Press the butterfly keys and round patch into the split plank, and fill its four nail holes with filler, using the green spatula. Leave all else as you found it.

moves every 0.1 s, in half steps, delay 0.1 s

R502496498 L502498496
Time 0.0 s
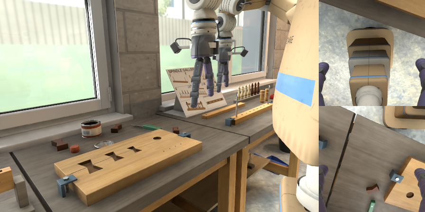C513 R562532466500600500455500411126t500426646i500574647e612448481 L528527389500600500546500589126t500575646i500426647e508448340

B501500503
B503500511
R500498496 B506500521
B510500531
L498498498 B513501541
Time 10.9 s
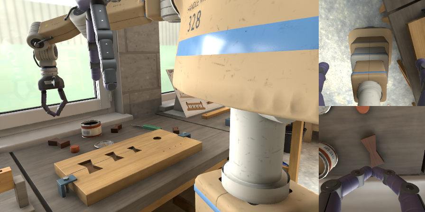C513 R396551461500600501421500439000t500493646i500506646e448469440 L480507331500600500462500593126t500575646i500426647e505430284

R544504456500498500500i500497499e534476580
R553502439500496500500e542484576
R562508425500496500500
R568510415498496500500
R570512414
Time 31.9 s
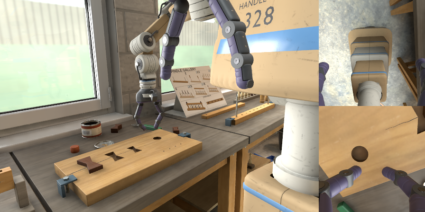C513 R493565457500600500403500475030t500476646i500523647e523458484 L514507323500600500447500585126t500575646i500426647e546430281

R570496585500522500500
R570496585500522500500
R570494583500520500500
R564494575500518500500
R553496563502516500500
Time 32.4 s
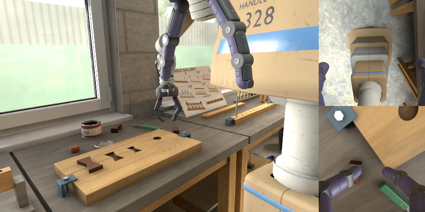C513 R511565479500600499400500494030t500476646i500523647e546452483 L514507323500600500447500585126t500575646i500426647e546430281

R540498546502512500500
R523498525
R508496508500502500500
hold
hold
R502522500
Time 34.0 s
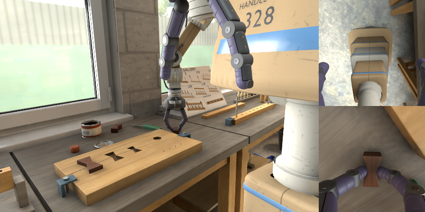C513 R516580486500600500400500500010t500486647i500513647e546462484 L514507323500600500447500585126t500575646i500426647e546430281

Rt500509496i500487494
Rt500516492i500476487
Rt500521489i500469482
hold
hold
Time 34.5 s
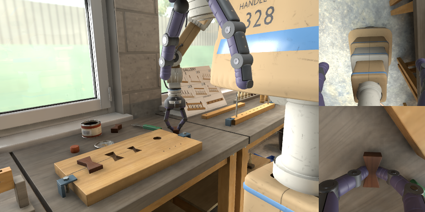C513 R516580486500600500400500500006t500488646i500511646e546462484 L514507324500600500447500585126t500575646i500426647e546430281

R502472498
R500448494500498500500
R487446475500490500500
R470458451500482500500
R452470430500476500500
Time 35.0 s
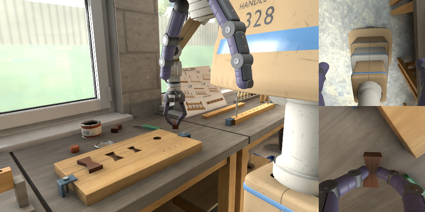C513 R513571482500600500400500495006t500488645i500511646e545455483 L514507323500600500447500585126t500575646i500426647e546430281

R444484419500472500500
R439488411500468500500
R439490411500466500500e420520502
R442490413500468500500e416526496
R442490413498470500500
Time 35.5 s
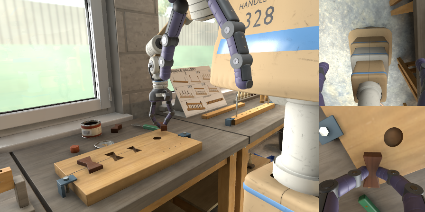C513 R498567460500600501406500467006t500489645i500511646e524458484 L514507323500600500447500585126t500575646i500426647e546430281

R442490413498468500500
R442490413500468500500
R442488413500468500500
R444490419500470500500
R455492432500476500500
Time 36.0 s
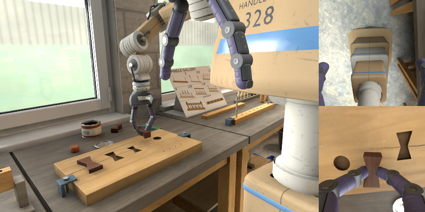C513 R481565437500600500419500441006t500489645i500511646e498465475 L514507323500600500447500585126t500575646i500426647e546430281

R467492450500482502500
R485494473
hold
hold
hold
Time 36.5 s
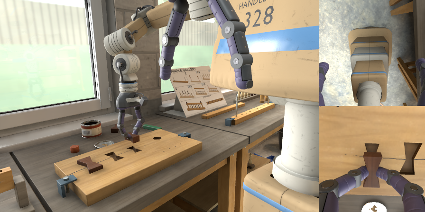C513 R475564428500600500426500433006t500489645i500511646e492467471 L514507324500600500447500585126t500575646i500426647e546429281

hold
hold
R506514496500500498500
R510530494502502498500
R510530494
R506520496
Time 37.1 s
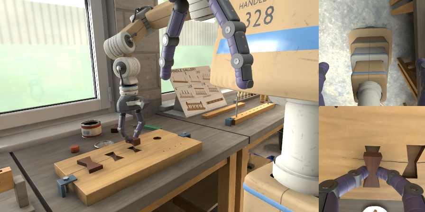C513 R476569427501600501426501433006t500489645i500511646e489469468 L514507323500600500447500585126t500575646i500426647e546430281

R504508500
hold
hold
hold
R504498498
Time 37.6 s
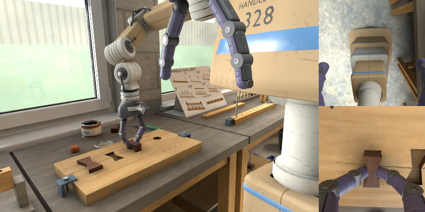C513 R476571427501600501425501433006t500489645i500511646e488469468 L514507324500600500447500585126t500575646i500426647e546429281

R504498496
R504502498
R504506500
R504508500
R502506498
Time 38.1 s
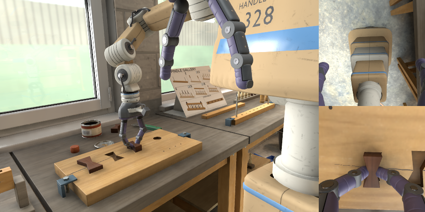C513 R477573427501600501425501433006t500489645i500512646e488470467 L514507323500600500447500585126t500575646i500426647e546429281

R502502500
hold
hold
R504498500
R504500498t500515493i500477488
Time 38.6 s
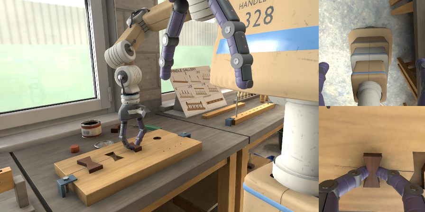C513 R477574427501600501425501433006t500489645i500512646e488470467 L514507323500600500447500585126t500575646i500426647e546429281

Rt500505498i500492497
R502498500t500499500i500501500
Rt500497500i500503500
Rt500497500i500503500
hold
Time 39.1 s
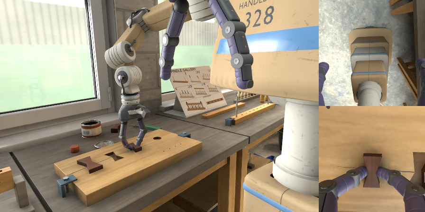C513 R477574427501600501425501433011t500486646i500514646e487470467 L514507323500600500447500585126t500575646i500426647e546430281

Rt500498500i500502500
hold
R502496500i500502501
R502480500i500502501
R502468500498500502500
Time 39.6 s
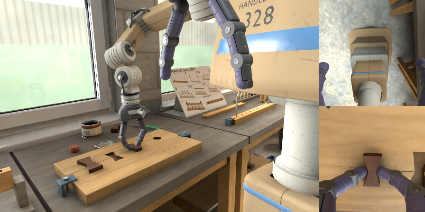C513 R477573427501600501425501433015t500484645i500516646e488470468 L514507324500600500447500585126t500575646i500426647e546430281

R502474500
Rt500499500
hold
Rt500504500i500495500
Rt500504500
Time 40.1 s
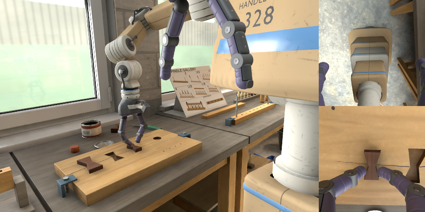C513 R476570427500600500425500433015t500484645i500516647e489469469 L514507323500600500447500585126t500575646i500426647e546430281

Rt500504501i500495500
Rt500504501i500495500
Rt500504500i500495500
Rt500505500i500495500
R502498500t500505500i500495500
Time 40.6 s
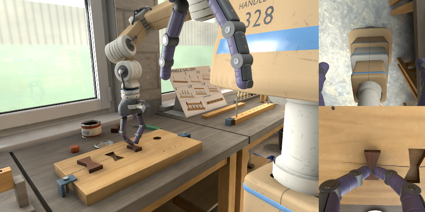C513 R476570427500600500425500433000t500491646i500508647e489469469 L514507323500600500447500585126t500575646i500426647e546429281

R502502500t500503499i500495498
R502506500t500510495i500485493
R502510500t500512494i500482491
R504510498t500505498i500493497
R504508500t500506498i500492497
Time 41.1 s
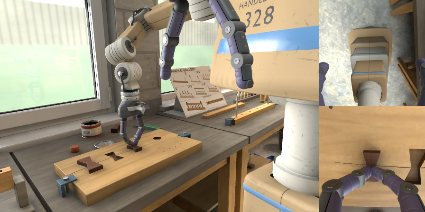C513 R476571427500600500425500433000t500493646i500504645e489469468 L514507323500600500447500585126t500575646i500426647e546429281

hold
Rt500507497
hold
R504502502t500506497i500493498
R502486506500502500500t500501499i500499500
R499468514500504500500t500490500i500511501
R486466539500514500500t500484500i500518500
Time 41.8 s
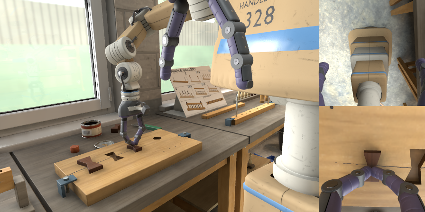C513 R476570428500600500425500434000t500492646i500506646e491468470 L513507324500600500447500585126t500575646i500426647e546430282

R475480565500522500500t500484500i500518501
R470490586500526500500t500491500e545486526
R467494594500530500500e541492524 Le498504504
R465494596500532502500e533496516
R463494594502530502500
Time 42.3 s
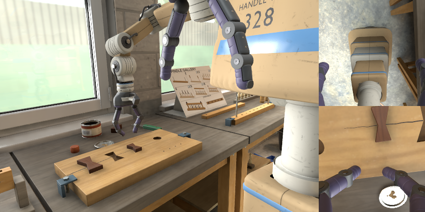C513 R468566448501600499412500453032t500475646i500524647e502464477 L514507324500600500447500585126t500575646i500426647e546430281

R465494594502530500500
R467494594502530500500
R467496596502530502500
R467496594502530502500
R465494594502530500500
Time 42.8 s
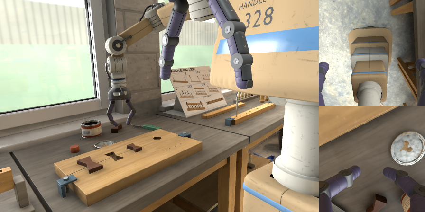C513 R458566474500600500402500479033t500475646i500525647e502464477 L514507324500600500447500585126t500575646i500426647e546430281

R465494594502530502500
R467496592502530502500
R470496588502528500500
R476494571502524500500
R481494551502518502500e445550445
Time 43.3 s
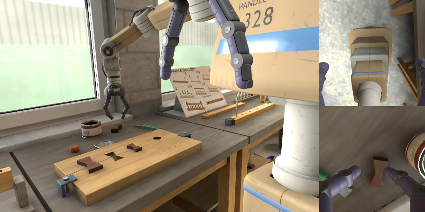C513 R449565498501600499400501506033t500475646i500525647e487472467 L514507324500600500447500585126t500575646i500426647e546430281

R489494529
hold
hold
hold
hold
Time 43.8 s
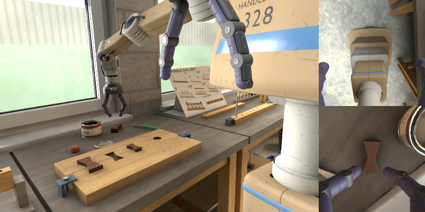C513 R446565503500600500401500511033t500475646i500525647e484476463 L514507324500600500447500585126t500575646i500426647e546430281

R506496496
R508494494
hold
hold
hold
